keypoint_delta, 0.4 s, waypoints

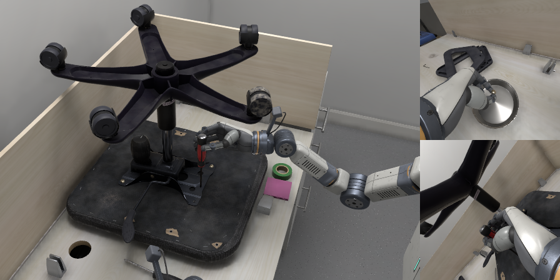R 4 782 944, -81 0 -59, -59 0 81, 16, tips 15 31 124, 20 62 125, 4 62 125, -12 62 121, -28 60 109. L -160 940 528, -27 88 39, 83 0 55, 0, tips 15 -37 123, 16 -55 125, 6 -44 68, -10 -42 60, -22 -40 55. Camera 1033, 2 63 78, 100 -3 0

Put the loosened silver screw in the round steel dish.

R499500500492500511509501488t499517495i500490498m500497499r500496498l500501500 L496508506499501500499501500t501498499i501503499m500500499r500501499l500500500
